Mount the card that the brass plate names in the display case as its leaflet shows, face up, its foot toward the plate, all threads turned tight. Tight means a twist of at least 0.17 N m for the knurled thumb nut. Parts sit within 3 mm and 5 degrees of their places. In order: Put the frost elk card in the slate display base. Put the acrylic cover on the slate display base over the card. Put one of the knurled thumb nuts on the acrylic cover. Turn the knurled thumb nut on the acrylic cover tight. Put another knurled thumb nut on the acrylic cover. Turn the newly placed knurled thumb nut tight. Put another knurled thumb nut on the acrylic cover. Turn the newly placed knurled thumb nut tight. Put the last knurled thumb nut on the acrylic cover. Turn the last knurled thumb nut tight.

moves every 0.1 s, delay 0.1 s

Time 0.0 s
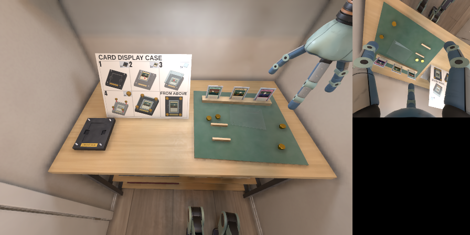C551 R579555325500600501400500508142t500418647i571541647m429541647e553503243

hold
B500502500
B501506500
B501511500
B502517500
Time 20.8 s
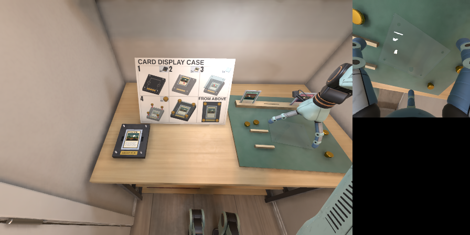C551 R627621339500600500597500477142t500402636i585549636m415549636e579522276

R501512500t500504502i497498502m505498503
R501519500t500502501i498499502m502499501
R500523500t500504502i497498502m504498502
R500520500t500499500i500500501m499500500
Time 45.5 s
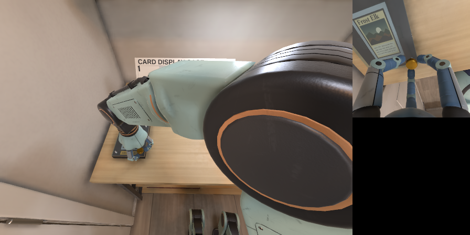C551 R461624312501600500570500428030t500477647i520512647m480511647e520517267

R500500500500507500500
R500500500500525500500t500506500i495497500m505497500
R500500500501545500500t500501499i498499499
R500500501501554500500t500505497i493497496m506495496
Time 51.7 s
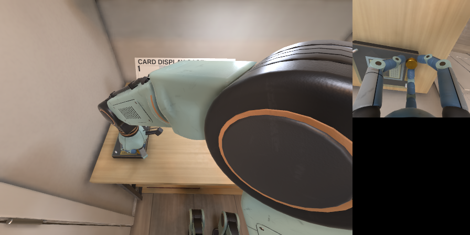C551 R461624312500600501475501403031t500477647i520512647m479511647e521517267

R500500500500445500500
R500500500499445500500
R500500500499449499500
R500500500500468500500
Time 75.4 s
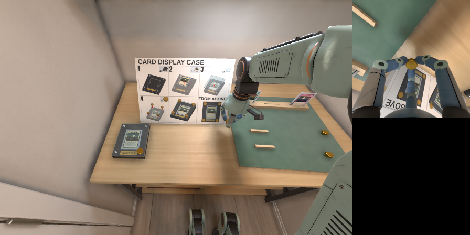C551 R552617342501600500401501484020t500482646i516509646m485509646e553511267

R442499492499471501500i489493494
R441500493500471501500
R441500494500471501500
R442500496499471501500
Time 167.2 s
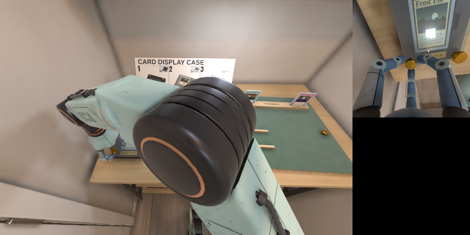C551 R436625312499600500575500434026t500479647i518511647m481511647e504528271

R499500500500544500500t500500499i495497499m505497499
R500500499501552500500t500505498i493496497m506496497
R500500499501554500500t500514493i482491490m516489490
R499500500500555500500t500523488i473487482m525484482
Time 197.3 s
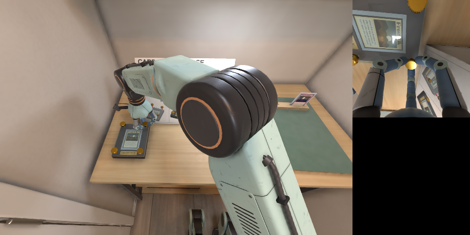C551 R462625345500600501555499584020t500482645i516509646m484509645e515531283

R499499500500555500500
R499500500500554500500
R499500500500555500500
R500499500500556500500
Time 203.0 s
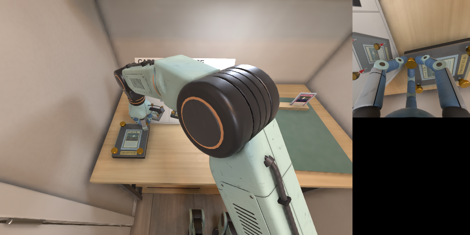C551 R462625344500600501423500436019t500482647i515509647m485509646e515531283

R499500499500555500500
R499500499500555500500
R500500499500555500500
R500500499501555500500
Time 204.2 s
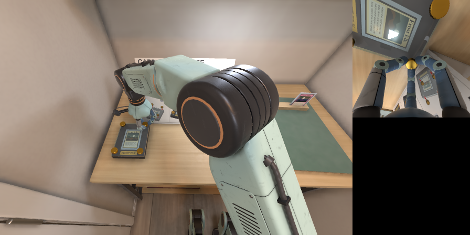C551 R462625344500600500526500596019t500483647i515509647m484509646e515531283

R500500500501555500500
R500500500501555500500i489490494m511491494
R499500499500554500500
R499500500500555500500
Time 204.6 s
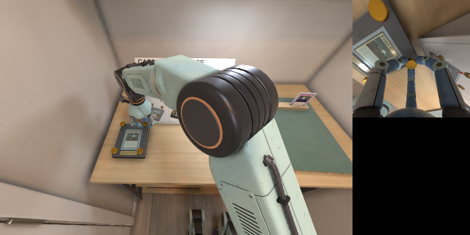C551 R462625345500600501589500545019t500483647i515509647m484509646e515531283

R500500500500555500500
R500500500501555500500
R500500500501552500500
R499500500500532500500
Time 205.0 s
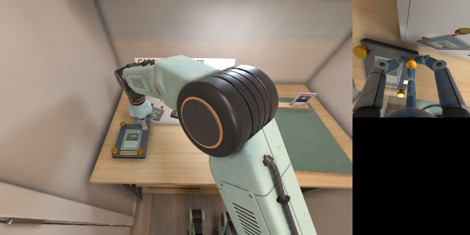C551 R462625345500600500593500463019t500483647i516509647m485509646e515531283

R499500500500511500500
hold
hold
R500500500500498500500t500509496i491492495m508493495
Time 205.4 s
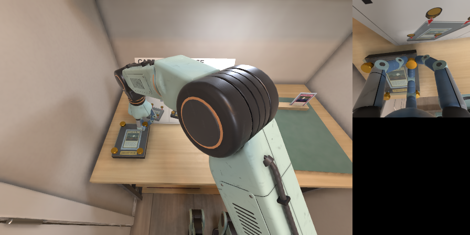C551 R462625345500600501579501439019t500483647i516509647m485509646e515531283

R500500500500493500500t500503499i497497499m503498499
R500500500499474500500t500499500i501501500m499501500
R500500500499455500500t500497500i503501500m497502500
R500501500500447500500t500495500i504502500m496503500
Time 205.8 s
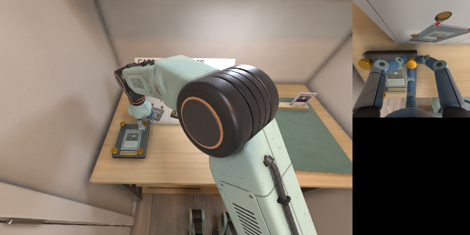C551 R462625345500600500589500454021t500482647i517510648m484509647e515531283

R500500500500445500500t500494499i505502499m495503500
R500500500499444500500t500497499i502502499m498501500
R500500500499445500500i501501499
R500500500500446500500
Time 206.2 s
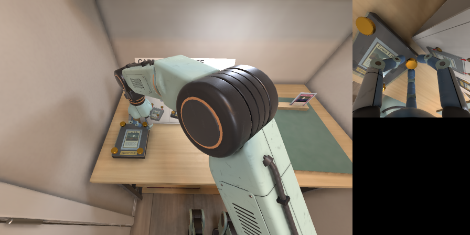C551 R462625345500600500594500535032t500476647i521512647m479512647e515531283

R500500500500445500500
R500500500499445500500
R500500500499446500500
R500500500500445500500i499500500
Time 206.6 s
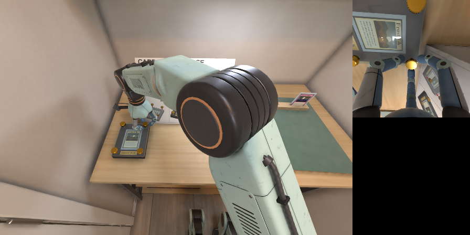C551 R462625345500600500537500593031t500476646i521512646m480512647e515531283

R500500500500444500500
R500500500500445500500
R500500500500445500500
R500500500500444499500
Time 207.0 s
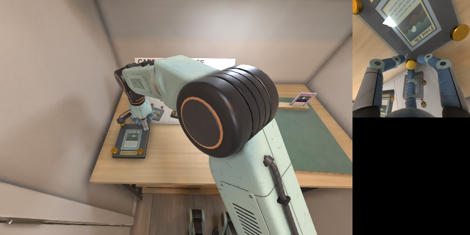C551 R462625344500600501456499590031t500476646i520512646m480512647e515531283

R500500500499445499500
R500500500499446500500
R500500500500445500500
R500500500500444500500
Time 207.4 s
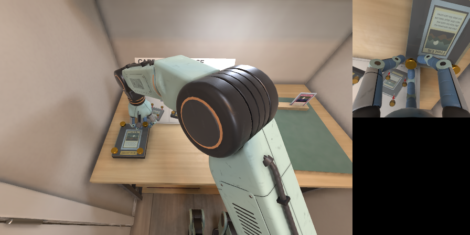C551 R462625344500600501404500527031t500476646i520512646m480512647e515531283

R500500500500444500500
R500500500500446500500
R500500500500445500500
R500500500500445499500
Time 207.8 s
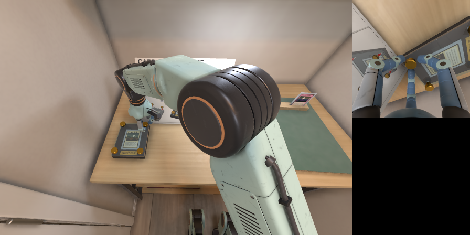C551 R462625344499600501416500446031t500476646i520512646m480512647e515531283

R500500500500445499500
R500500500499444500500
R500500500499445500500
R500500500500445500500
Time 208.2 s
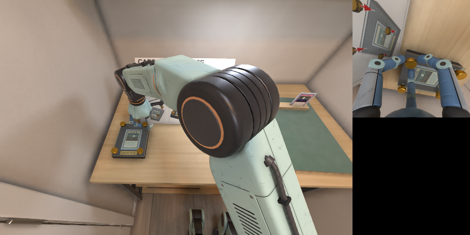C551 R462625344499600500485500401031t500476646i520512646m480512647e515531283

R500500500500448500500
R500500500500467500500
hold
hold
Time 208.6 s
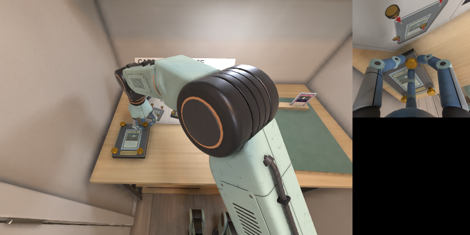C551 R462625345500600500552501414031t500476646i520512646m480512647e515531283

hold
R500500500500502500500t500511500i491494500m509495500
R500500500500507500500t500505498i494496497m507496497
R500500500500526500500t500503500i497498500m503498500
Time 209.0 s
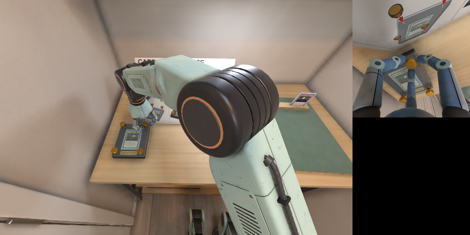C551 R462625344499600500552501414027t500478646i519511647m481511647e515531283

R500500500500546500500t500504499i495497498m504497498
R500500500500554500500t500514495i483491492m515490492
R500500500500556500500t500521489i473486483m525485483
R500500499500557500500t500523487i471484480m527483481
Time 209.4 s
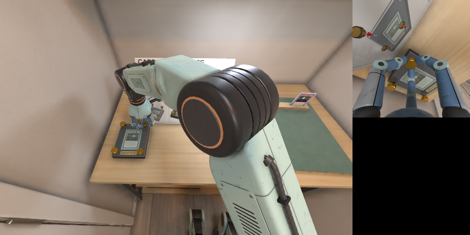C551 R462625345499600500496500400020t500482647i516509646m485509646e515531283

R500500499500556500500
R500500499500556500500
R500500500500556500500
R500500499500556500500
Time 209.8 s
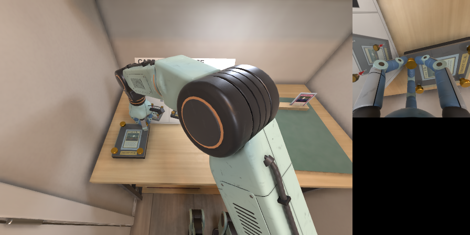C551 R462625344499600501422500438018t500483646i515509646m486508646e515531283

R500500499500556500500
R500500499500556500500
R500500499500556500500
R500500499500556500500
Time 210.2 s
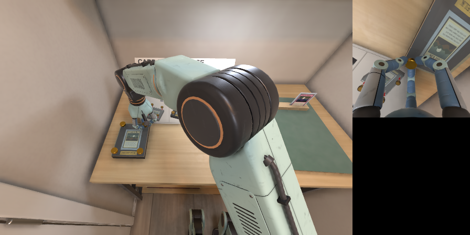C551 R462625345500600501402499518018t500483646i515509646m485508646e515531283

R500500499500556500500
R499500499500556500500
R499500499501555500500
R499500499501551500500
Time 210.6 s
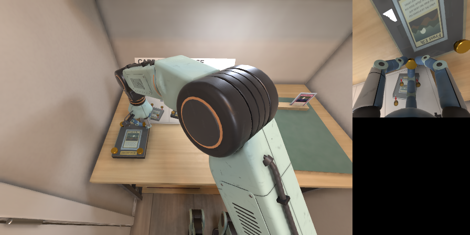C551 R462625345500600500450500587018t500483646i515509646m485508646e515531283

R499500499500546500500
R499500499500542500500
R499500499500536500500
R499500499500531501500
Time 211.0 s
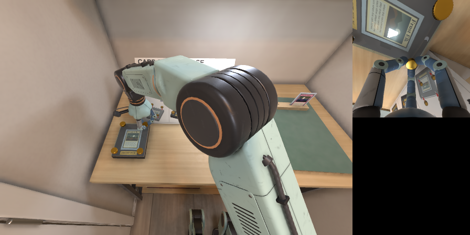C551 R462625344500600501519499598018t500483646i515509646m485508646e515531283

R499500500500526501500
R499500500500524500500
R499500499501525500500
R499500499501524500500
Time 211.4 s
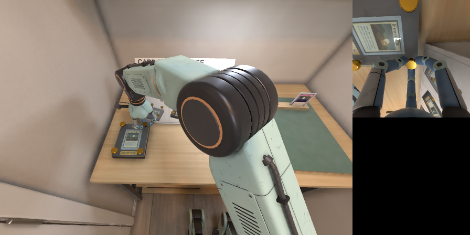C551 R462625345500600500558500581018t500483646i515509646m486509646e515531283

R499500500500524500500
R499500500500524500500
R499500500500524500500
R499500500500525500500
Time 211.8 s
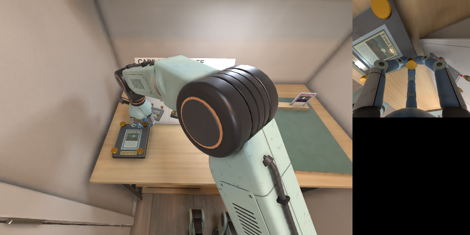C551 R462625344500600501584500555018t500483646i516508646m486509646e515531283

R499500500500524500500i471486480m524481481
R499500500500524500500
R500500500500524500500i469489480m522478481
R500499500501524500500
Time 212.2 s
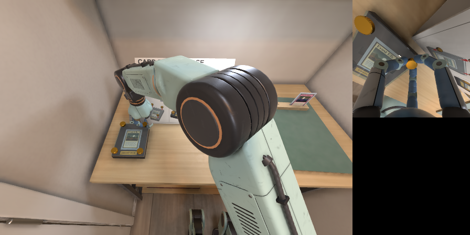C551 R462625344500600500598500520018t500483646i517505646m488512646e515531283

R500499500501524500500i468492480m520476482
R500500500500518500500
R500499501500511500500i467494480m518474482
R500500500500497500500
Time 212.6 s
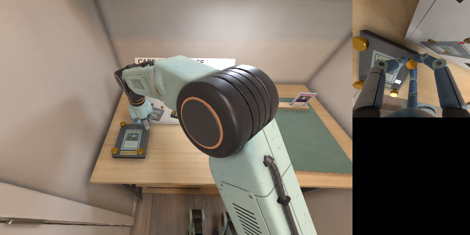C551 R462625344500600501599500488018t500483646i518504646m490513645e515531283

Rt501522488i466495480m518473482
hold
Rt501522488i466495480m518472482
hold
Rt501515492i476494487m514481488
R500499499t500504499i494499498m503495498
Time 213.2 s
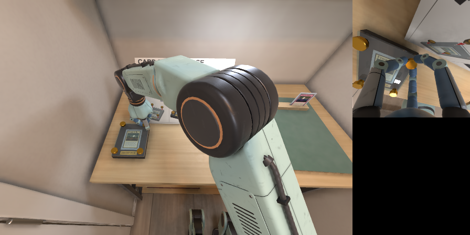C551 R462625344500600501600500491018t500483646i517505646m488512646e515531283

Rt500498500i501501500m499501500
R500499500t500497500i503502500m497502500
R500497500t500494500i505504500m493503500
R500491500t500489500i507508500m487503500
R499487500500495500500t500492500i506508500m489501500
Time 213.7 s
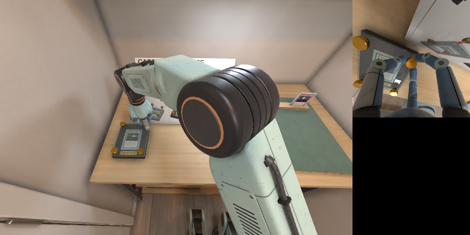C551 R462624344500600501600500491028t500478646i522507646m484515646e515531283

R498486500500479500500i503506500
R496487500500463500500
R491490501500454500500
R486493501499451500500
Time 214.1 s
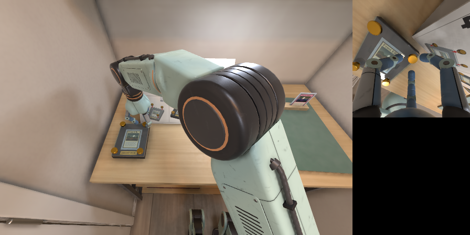C551 R460618344500600501595500530042t500471646i526514646m475515646e515530282

R484497500499451499500
R484500500500451500500
R484501501500450500500
R484501501499451500500
